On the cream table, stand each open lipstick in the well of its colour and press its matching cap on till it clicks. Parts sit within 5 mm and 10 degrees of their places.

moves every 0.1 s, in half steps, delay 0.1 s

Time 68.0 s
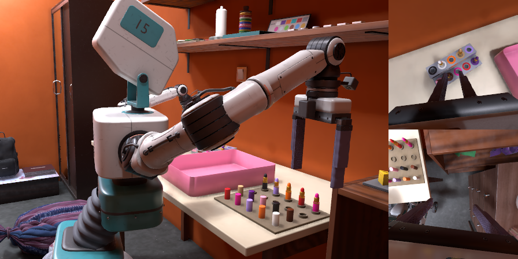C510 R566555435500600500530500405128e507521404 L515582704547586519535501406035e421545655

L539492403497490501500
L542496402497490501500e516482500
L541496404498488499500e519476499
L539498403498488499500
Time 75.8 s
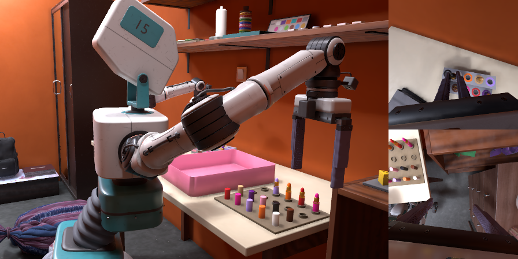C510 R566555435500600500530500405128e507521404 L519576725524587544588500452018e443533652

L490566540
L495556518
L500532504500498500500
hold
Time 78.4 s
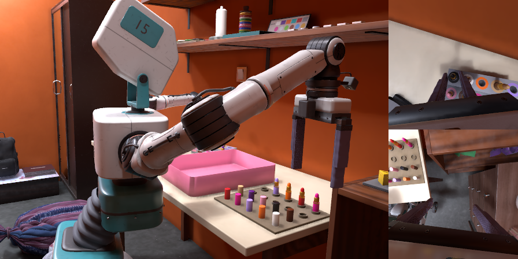C510 R566555435500600500530500405128e507521404 L517592733524587544588500452035e444540654

L515416451499508502500
L525432429499508502500
L532454413499508502500e480478496
L532474404497508501500e483480498
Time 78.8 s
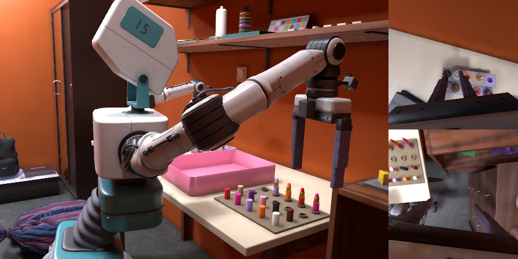C510 R566555435500600500530500405128e507521404 L521575720526587542585500447035e442535653

L534488400497508501500
L535498398497508501500
L536504397497508501500
L536508397497508501500
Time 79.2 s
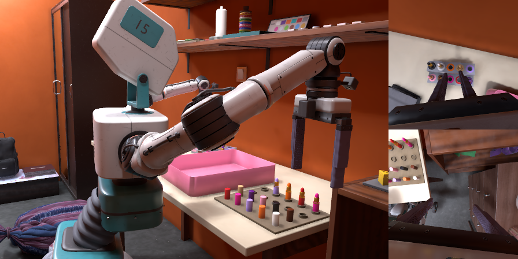C510 R566555435500600500530500405128e507521404 L529572698528587540582500443035e439532653

L536508397497508501500e515486494
L536508397497508501500e521480491
L536506397497510501500e528482490
L536508397499510502500e532480488
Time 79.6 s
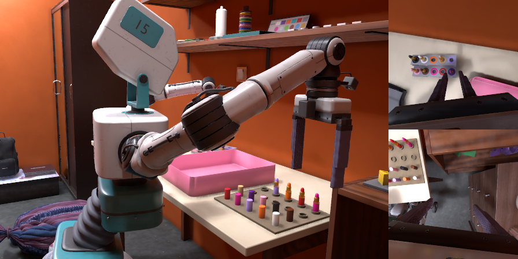C510 R566555435500600500530500405128e507521404 L537574675529588538578501438035e442529651

L536508397497508501500
L535508398497508501500
L535508398497508501500
L536506397497508501500e547478476
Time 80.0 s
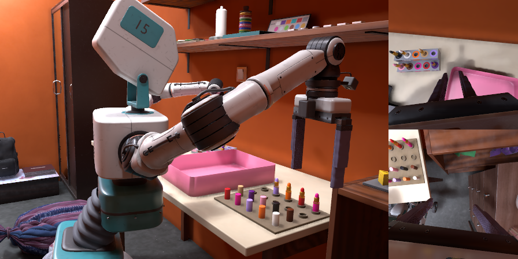C510 R566555435500600500530500405128e507521404 L544576653531588535574501433035e450525648

L536506397497510501500e550476471
L535506398497510501500e552478467
L535508398499508502500e556482464
L536506397499508502500e559484459
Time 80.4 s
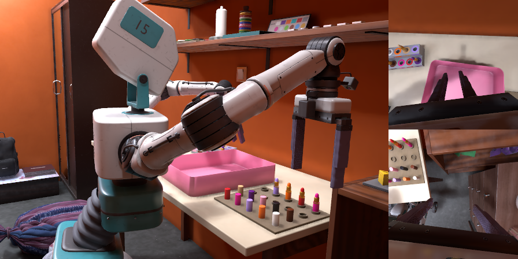C510 R566555435500600500530500405128e507521404 L552577630532589532570501428035e461521642

L536508397497508501500e558486457
L535508398498508499500e555486453
L535508398498508499500e556490448
L536508397497510501500e556494444
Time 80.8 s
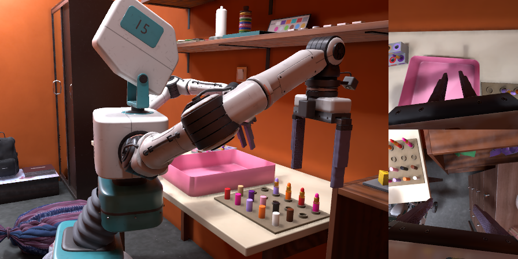C510 R566555435500600500530500405128e507521404 L560579607533589530566501425035e474517632

L536510397497510501500e556496439
L535512398498508499500e553500436
L535514398498508499500e551504432
L535516398499508502500e548508428
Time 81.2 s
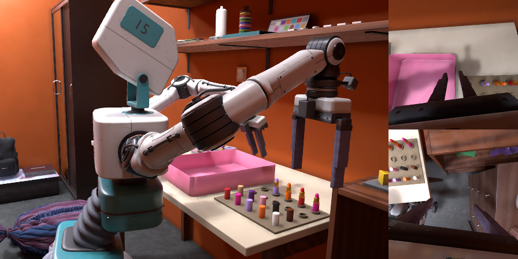C510 R566555435500600500530500405128e507521404 L568581584535590527561500421035e487516618

L534520400499508502500e548514426
L535524403498508499500e542520427
L530530416498508499500e533522436
L523534437498508499500e524520452
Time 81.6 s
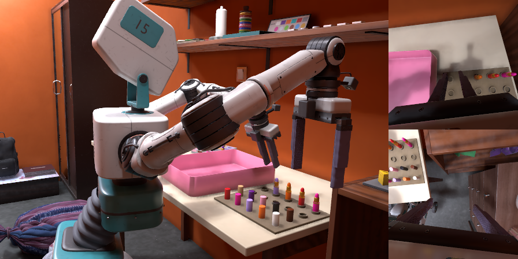C510 R566555435500600500530500405128e507521404 L575586563535591524556500417035e497519601

L513526464e514514474
L505512487
L501502498
hold
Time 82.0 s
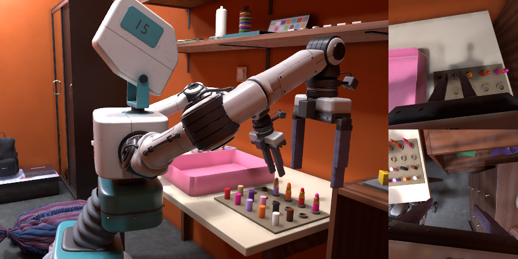C510 R566555435500600500530500405128e507521404 L577591556536591523554500416035e501522594

hold
L500514500
L503530499
L502546501
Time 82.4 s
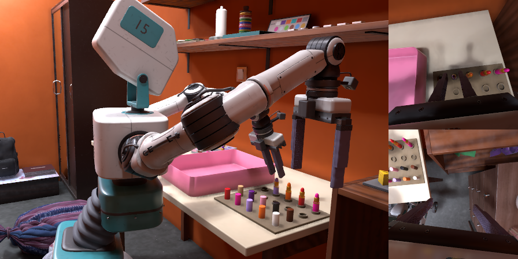C510 R566555435500600500530500405128e507521404 L577593556536591523554500416035e501523595

L500554500
L500548500
L500538500
L500520500
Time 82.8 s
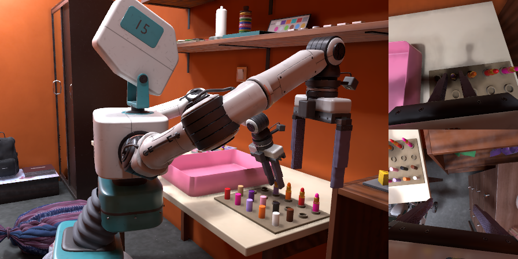C510 R566555435500600500530500405128e507521404 L578603556536591523554500416035e503528595

L500506500
hold
L500500500500500500465
hold
hold
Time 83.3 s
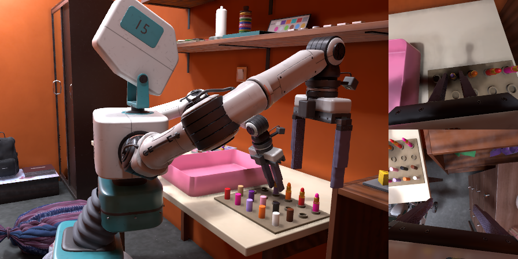C510 R566555435500600500530500405128e507521404 L578605556536591523554500416035e504529595

hold
hold
hold
L500496500
L500476500
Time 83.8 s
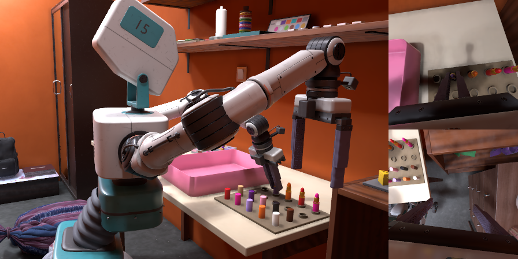C510 R566555435500600500530500405128e507521404 L578605556536591523554500416018e504529595

L498452504e491474500
L495432522500498500500e483462511
L490422543500496500500
L487432566
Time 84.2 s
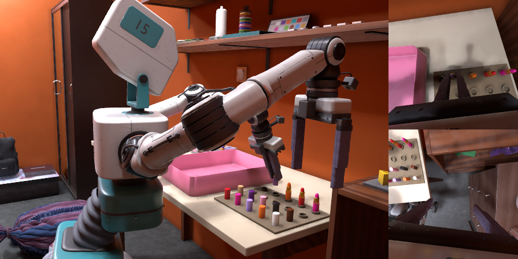C510 R566555435500600500530500405128e507521404 L577593559536590523555500416018e501524596

L484446583502496501500
L481462592e464480562
L479472596500496500500e460484565
L479482600499496502500e457492566
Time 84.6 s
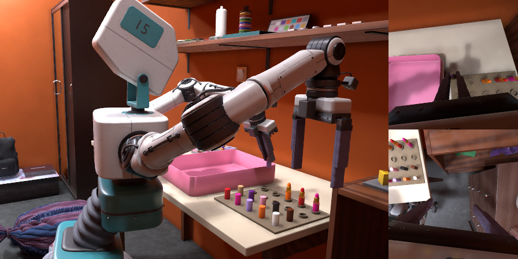C510 R566555435500600500530500405128e507521404 L573582577535590524557500418018e494519609

L481488601499496502500
L479492600502496501500
L479494600502496501500
L481496601500496500500
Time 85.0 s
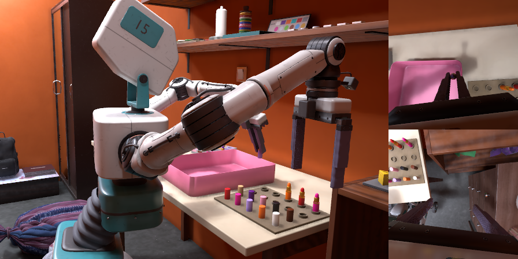C510 R566555435500600500530500405128e507521404 L569580600534591525559500419018e484518623

L481500601500496500500e453508548
L479502600e456508542
L479500600502496501500e458512539
L478502602e459516537
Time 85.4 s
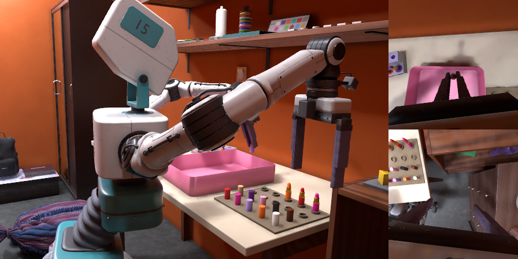C510 R566555435500600500530500405128e507521404 L564579622534591525561500420018e474521634

L481502601500496500500e461518533
L481504601500496500500e463518530
L479504600e468518526
L479504600503496499500e470516522
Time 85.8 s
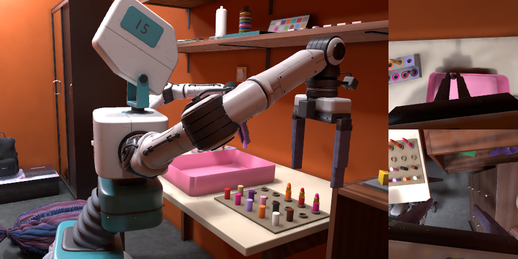C510 R566555435500600500530500405128e507521404 L560580644533591526563500422018e466525642

L479504600e473518520
L479506600500496500500e478516515
L481508601500496500500e484516512
L481510601e490516510
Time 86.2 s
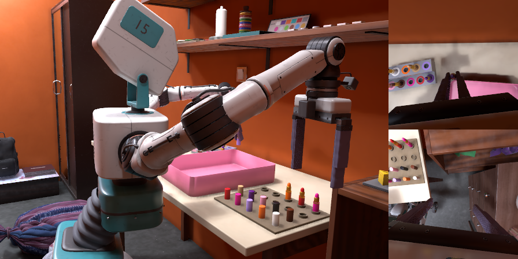C510 R566555435500600500530500405128e507521404 L555581667532591527565500424018e459529646

L480514599503496499500e495516509
L480520599e499518506
L481524592500496500500e505518503
L486528572500496500500
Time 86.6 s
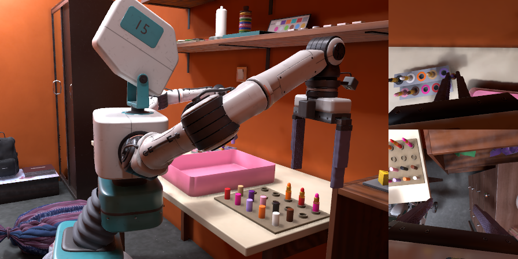C510 R566555435500600500530500405128e507521404 L551585688532591528566500425018e458532648

L492526548
L496518523
hold
hold
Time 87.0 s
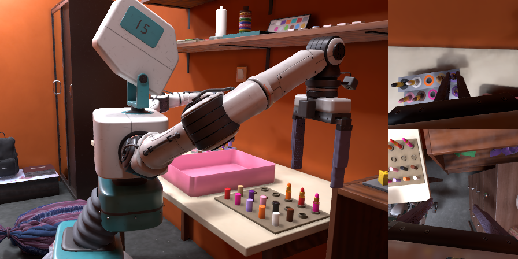C510 R566555435500600500530500405128e507521404 L550590698531591528567500426018e460536649

hold
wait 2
L498506499
L498514499
L500522500
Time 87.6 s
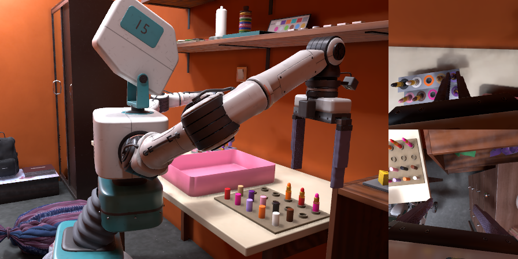C510 R566555435500600500530500405128e507521404 L549590697531591528567500426018e459536649

L500528500
L500526500
L498520499
L498510499
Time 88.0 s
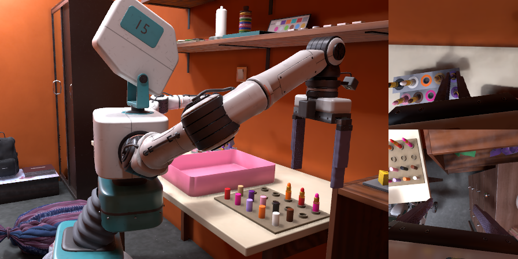C510 R566555435500600500530500405128e507521404 L549596697531591529567500426018e459538650

hold
hold
L501500498500500500517
hold
L498500499
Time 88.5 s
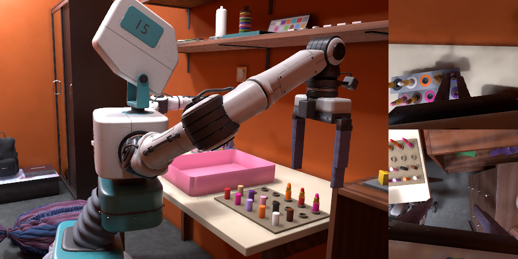C510 R566555435500600500530500405128e507521404 L549597697532590529567500426018e458539650

hold
hold
hold
L502496501
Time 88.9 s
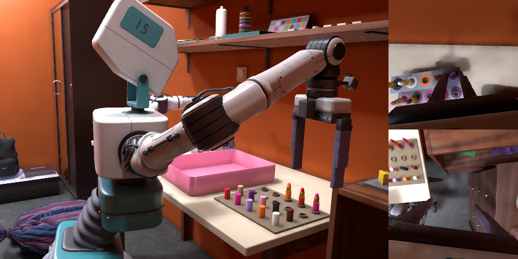C510 R566555435500600500530500405128e507521404 L549597697532590529567500426035e458539650

L503476499500502500500
L503450495500504500500
L503426481500506500500
L509416464501508498500e500460491
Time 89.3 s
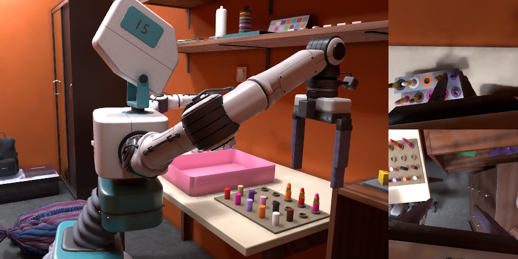C510 R566555435500600500530500405128e507521404 L550592697532590528566500425035e459537649

L514422441501508498500
L518438421501508498500
L521458407500510500500
L524472402500510500500
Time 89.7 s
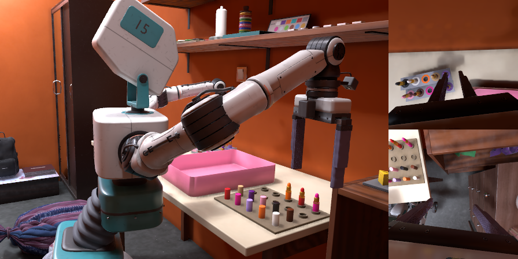C510 R566555435500600500530500405128e507521404 L552575684535590527562499421035e457530648

L525482400500510500500e506480489
L524492397501508498500e508480489
L525498395499508497500e513486489
L524502397498510499500e518488487
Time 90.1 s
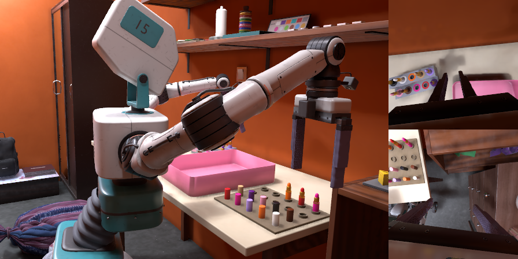C510 R566555435500600500530500405128e507521404 L558571662537589525556500417035e459525646

L524504397500510500500e525488484
L524508397500510500500e528488481
L525512395498510499500e530488478
L525512395499510497500
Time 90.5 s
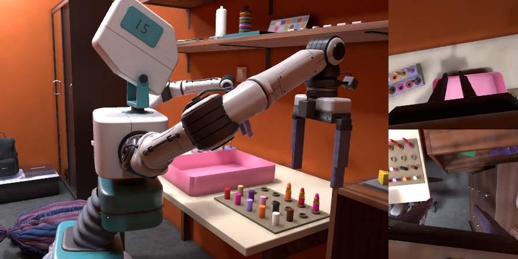C510 R566555435500600500530500405128e507521404 L563572640540589523550500413035e464523642

L524510397501510498500
L524510397500510500500
L524512397498510499500e543488462
L524512397499510497500e541486459
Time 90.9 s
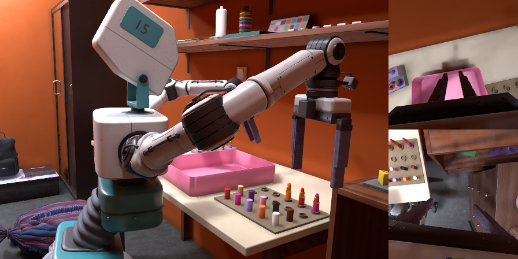C510 R566555435500600500530500405128e507521404 L568574617542588520544500410035e472521636

L524510397501508498500e543490455
L524512397501508498500e547494451
L524514397501510498500e544496449
L524514397499510497500e544498444
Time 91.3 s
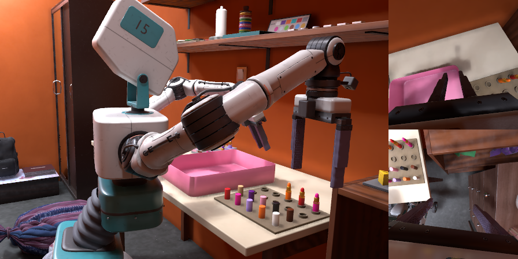C510 R566555435500600500530500405128e507521404 L574577594544588518538500407035e482518625

L524514397499510497500e543500442
L523516399501510498500e544504437
L525520400501510498500e541508433
L525522400499510497500e538510430
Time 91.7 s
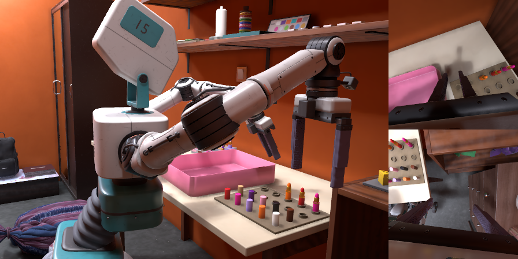C510 R566555435500600500530500405128e507521404 L579580571546587515531500405035e492518612

L522526401499510497500
L521532407501508498500
L518534425501508498500
L512532449498506499500
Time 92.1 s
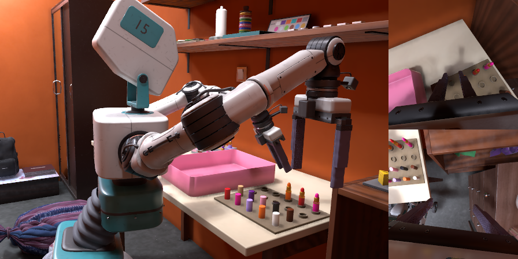C510 R566555435500600500530500405128e507521404 L584586550548587513525501403035e500522596

L506518476
hold
hold
hold
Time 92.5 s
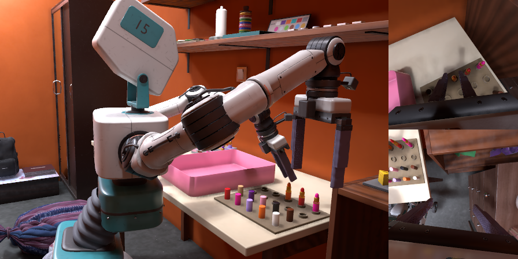C510 R566555435500600500530500405128e507521404 L586590543549587511522500402035e503525591

L502514501
L502532501e503508499
L500548500
L498552499
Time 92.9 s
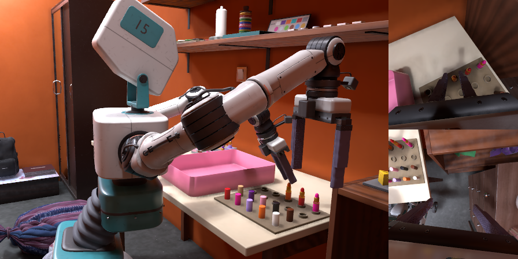C510 R566555435500600500530500405128e507521404 L586594543549587511522500402035e503526591

L500548500
L500538500
L500520500
hold
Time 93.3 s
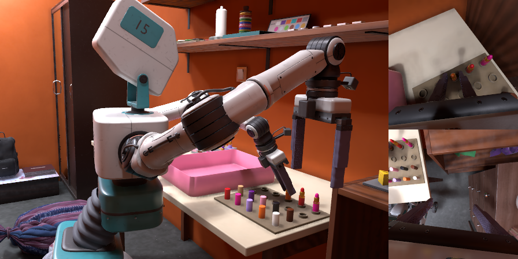C510 R566555435500600500530500405128e507521404 L586604543549587511522500402035e505531592

hold
L500500500500500500465
hold
hold
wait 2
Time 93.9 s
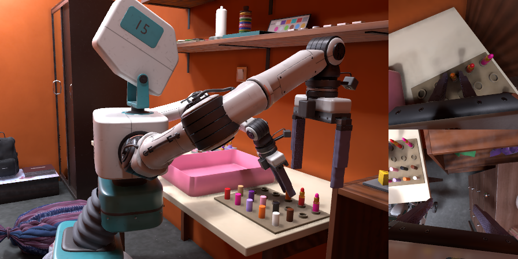C510 R566555435500600500530500405128e507521404 L586605543549587511522500402032e505531592

hold
L500496500
L499476502
L498452508500496500500
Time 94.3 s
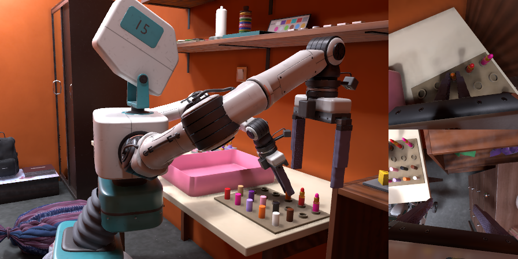C510 R566555435500600500530500405128e507521404 L586604543549587511522500402018e505531592

L489438533500494500500e482460520
L483434561500492500500
L475444582500492500500
L471458594502492501500
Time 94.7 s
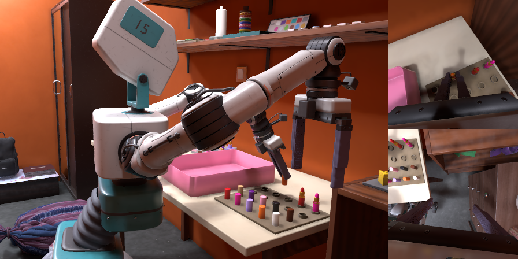C510 R566555435500600500530500405128e507521404 L583590552549586513527499404018e501523597

L470468597502492501500e459478571
L469476599499492502500e455482569
L470480600499492502500e454488568
L470482600502490501500
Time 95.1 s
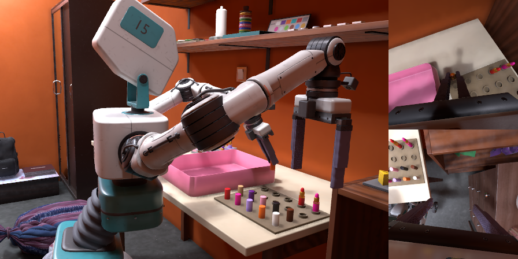C510 R566555435500600500530500405128e507521404 L576584574548587515532499405018e492519613

L469486602502490501500
L469488602500492500500
L469490602500492500500e444504556
L469490602502492501500e444502549
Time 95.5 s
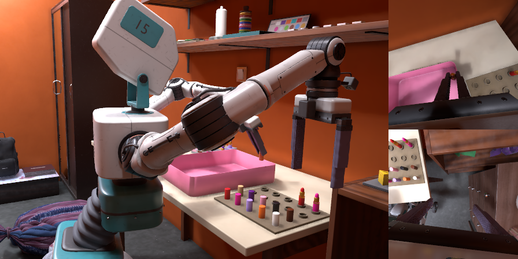C510 R566555435500600500530500405128e507521404 L570581596547586519538499407018e480519628

L470490600502492501500e446508545
L469490602500492500500e446512544
L468492601500490500500e446514541
L468490601502490501500e449516536
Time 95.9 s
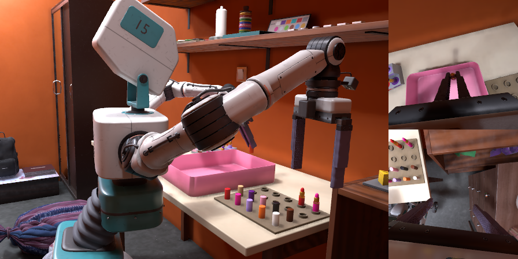C510 R566555435500600500530500405128e507521404 L563579618546586521543499410018e468521639

L469490602502492501500e451518530
L471492603500492500500e452516526
L469492602500492500500
L469490602502492501500
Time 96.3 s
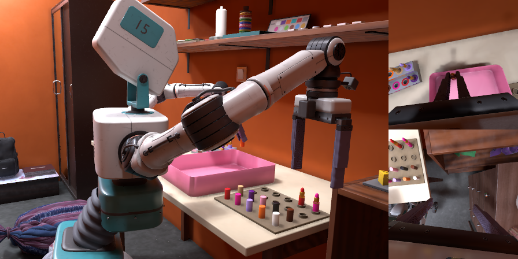C510 R566555435500600500530500405128e507521404 L556577641544586524549500413018e456525646

L469490602502492501500
L469492602500490500500
L469492602500490500500e469510510
L469490599502492501500
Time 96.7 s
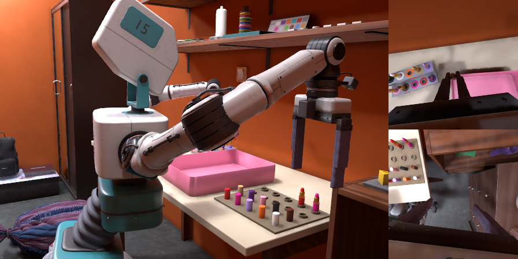C510 R566555435500600500530500405128e507521404 L549575663542587527554499416018e448529650

L469488599502492501500
L469492602500492500500
L469496602500492500500
L469502602503490499500e495504502
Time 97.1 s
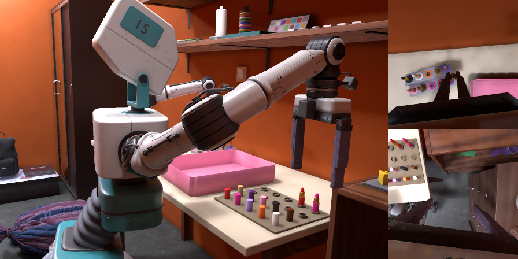C510 R566555435500600500530500405128e506521404 L542573686540587529559499419018e444531652

L470510600503490499500
L472522597503492499500
L474546586500492500500
L478562570500492500500
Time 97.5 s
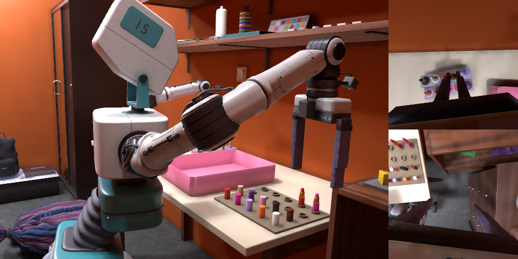C510 R566555435500600500530500405128e507521404 L536577707538587532564500423018e444533652

L488564543503492499500
L494554519
L497532505500498500500
hold
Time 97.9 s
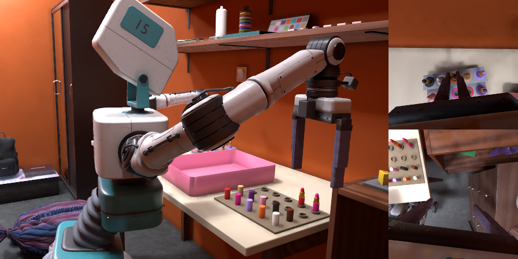C510 R566555435500600500530500405128e507521404 L533589715537586534567500426018e444539654

hold
hold
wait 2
L501506498
L501514498
